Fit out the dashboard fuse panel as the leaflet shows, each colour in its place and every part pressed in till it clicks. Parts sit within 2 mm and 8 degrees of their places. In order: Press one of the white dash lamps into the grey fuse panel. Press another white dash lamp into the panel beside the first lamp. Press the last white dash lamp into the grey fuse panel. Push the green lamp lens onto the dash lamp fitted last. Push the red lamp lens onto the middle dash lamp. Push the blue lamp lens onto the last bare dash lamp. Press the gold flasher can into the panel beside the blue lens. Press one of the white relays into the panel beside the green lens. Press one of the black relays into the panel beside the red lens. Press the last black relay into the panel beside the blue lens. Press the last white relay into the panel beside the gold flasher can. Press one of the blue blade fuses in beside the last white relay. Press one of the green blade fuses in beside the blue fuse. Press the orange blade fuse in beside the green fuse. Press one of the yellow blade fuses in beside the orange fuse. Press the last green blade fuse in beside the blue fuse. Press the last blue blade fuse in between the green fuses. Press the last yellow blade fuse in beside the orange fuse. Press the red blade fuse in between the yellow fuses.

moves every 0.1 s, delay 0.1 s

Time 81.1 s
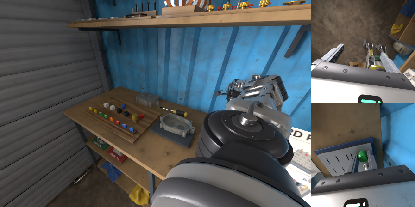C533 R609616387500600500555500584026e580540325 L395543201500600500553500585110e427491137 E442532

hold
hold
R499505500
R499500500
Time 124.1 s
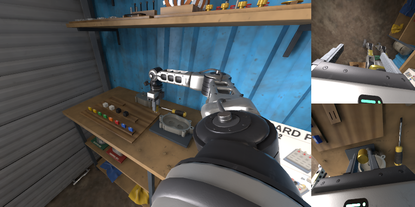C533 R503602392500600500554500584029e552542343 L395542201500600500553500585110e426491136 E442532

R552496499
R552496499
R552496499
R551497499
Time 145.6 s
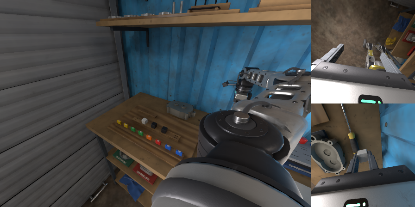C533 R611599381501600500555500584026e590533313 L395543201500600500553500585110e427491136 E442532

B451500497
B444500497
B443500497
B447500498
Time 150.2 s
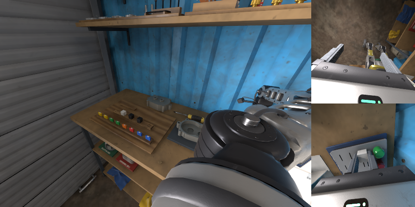C533 R627615363500600500554500584027e595540301 L395542201500600500553500585110e427491136 E442532

R500499500500500500500
hold
R500497499
R500491499
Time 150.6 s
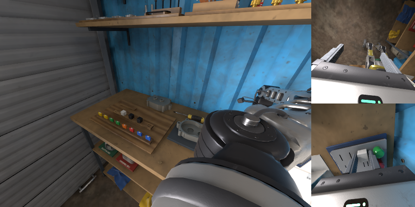C533 R627614363500600500554500584033e595539301 L395542201500600500553500585110e427491136 E442532

R500482503
R499472508
R492472518500500500506
R480480529
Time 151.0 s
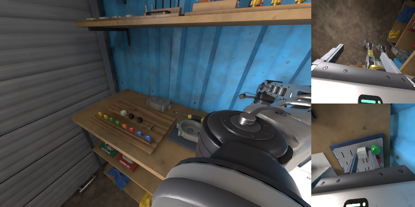C533 R627607364500600500554500584033e595536301 L395542201500600500553500585110e426491136 E442532

R468489532
R458494526
R452495519
R450496515e497494505
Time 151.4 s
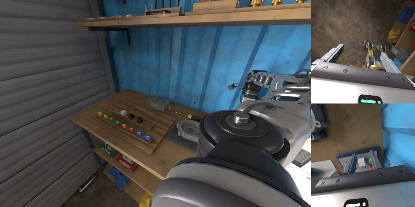C533 R611600377500600500554500584039e591531310 L395542201500600500553500585110e427491136 E442532

R449498512e498499505
R448499510
R447500509
R447500507
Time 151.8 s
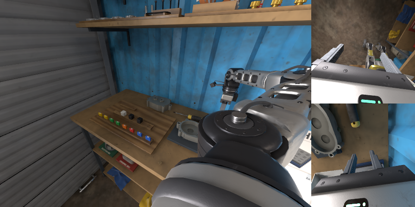C533 R592600382500600500554500584039e590531311 L395543201500600500553500585110e426491136 E442532

R447501506
R448501506e490504515
R448501506
R448501506500499500500
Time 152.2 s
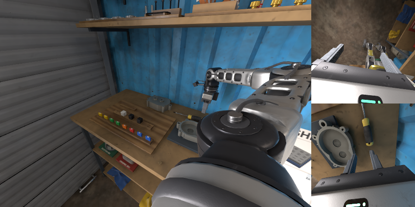C533 R566600385500600500554500584039e585530319 L395543201500600500553500585110e426491136 E442532

R448502505
R447503505
R447503505
R448503505
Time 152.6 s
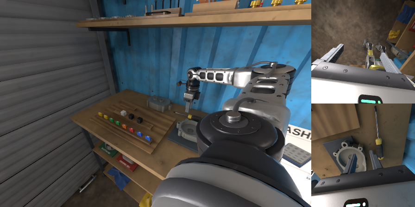C533 R543601388501600500554500584039e576532328 L395542201500600500553500585110e426491136 E442532

R448503505
R448504505
R447504505
R447504505
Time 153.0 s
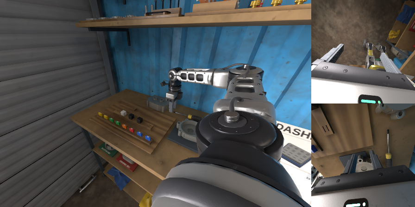C533 R520602390501600500554500584039e564537337 L395542201500600500553500585110e426491136 E442532

R448504504
R448505504
R447506504e458508514
R447506505500499501500e455504512
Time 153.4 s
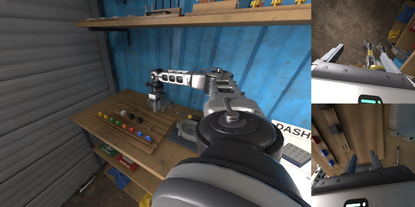C533 R497604392501600500554500584039e546541345 L395542201500600500553500585110e426491136 E442532

R448506505e453505509
R448507504e449509506
R450508504
R455510504
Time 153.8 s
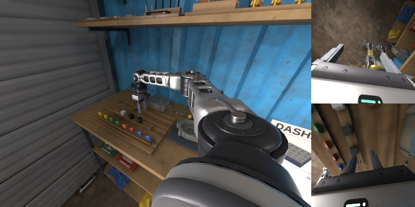C533 R476607394500600499553501585039e530543347 L395542201500600500553500585110e426491136 E442532

R465510503
R477510502
R489509502
R496506501
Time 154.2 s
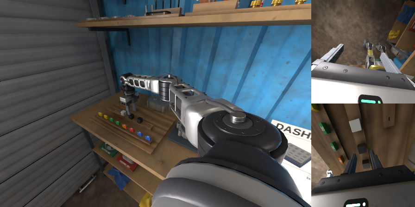C533 R460612395500600499553501585039e510547345 L395542201500600500553500585110e427491136 E442532

hold
R500501500
hold
hold
hold
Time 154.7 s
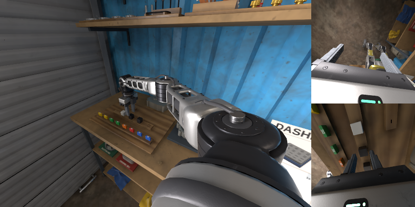C533 R460613396500600500553500585039e510547345 L395542201500600500553500585110e426491136 E442532

hold
Re501504499
hold
Re499507499
Re499510498
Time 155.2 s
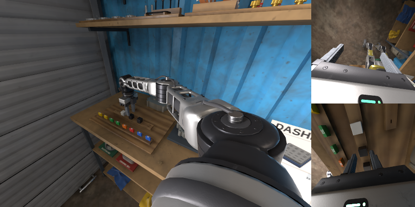C533 R460613396500600500553500585039e510549345 L395542201500600500553500585110e426491136 E442532

hold
hold
hold
R500506500
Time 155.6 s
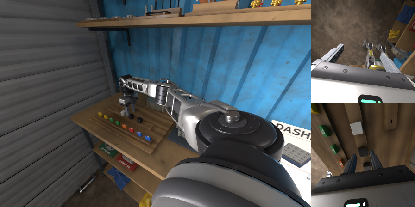C533 R460613396500600500553500585039e510551344 L395543201500600500553500585110e426491136 E442532

R500513500
R500517500
R500515500
R500510500
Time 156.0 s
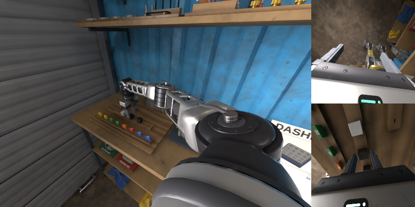C533 R460619396500600500553500585039e508553343 L395543201500600500553500585110e426491136 E442532

hold
R500501500
R500500500500500500461
hold
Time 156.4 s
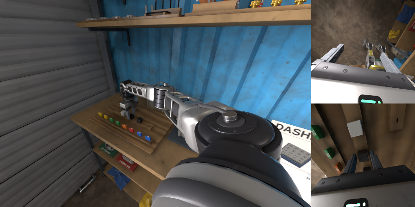C533 R460620396500600500553500585032e508554343 L395543201500600500553500585110e426491136 E442532

hold
hold
R500499500
R500493500
R501485500
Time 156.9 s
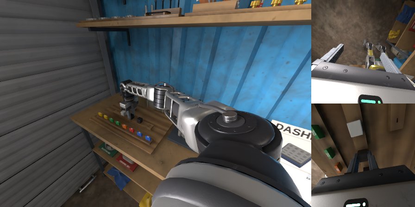C533 R460619396500600500553500585026e509554343 L395543201500600500553500585110e426491136 E442532

R509476499
R519470497
R534472496
R547477495
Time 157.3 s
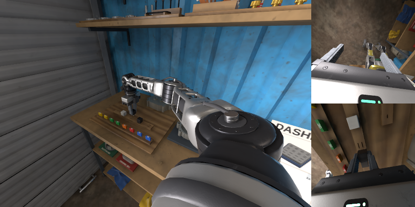C533 R468608395500600500553500585026e522549346 L395543201500600500553500585110e426491136 E442532

R553483494
R555487494
R555489495
R555491496
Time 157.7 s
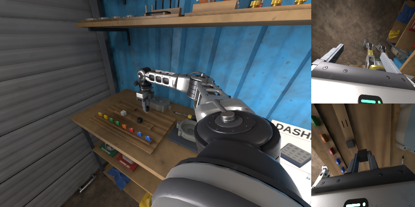C533 R489602392500600500553500585026e541545346 L395543201500600500553500585110e426491136 E442532

R556492496
R556493495
R556494494
R556494494
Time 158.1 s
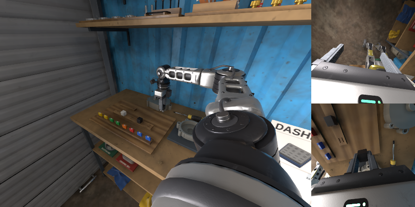C533 R516598390500600500553500585026e565535337 L395543201500600500553500585110e426491136 E442532

R555495493
R555496493
R556496493500501499500
R556496494e522486476
